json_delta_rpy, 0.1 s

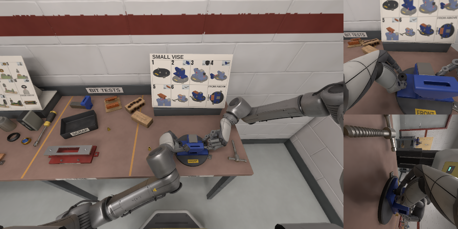R 467 -166 46, -4 80 -60, -100 -2 5, 11, tips 15 31 134, 17 68 135, 7 48 68, -11 47 60. L 465 -39 48, 22 -49 -85, -93 -38 -2, 11, tips 15 -31 134, 17 -69 136, 7 -49 68, -11 -46 60. Base. Camera 132 -2 660, 65 0 -76, -1 -100 0

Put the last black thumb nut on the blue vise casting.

{"right": {"position": {"x": -0.4, "y": 0.4, "z": 0.5}, "rotation": {"roll": 0.1, "pitch": 0.0, "yaw": -3.6}, "grip": 0.00}, "left": {"position": {"x": 0.7, "y": 0.7, "z": 0.6}, "rotation": {"roll": -0.4, "pitch": -0.5, "yaw": -3.8}, "grip": 0.00}}
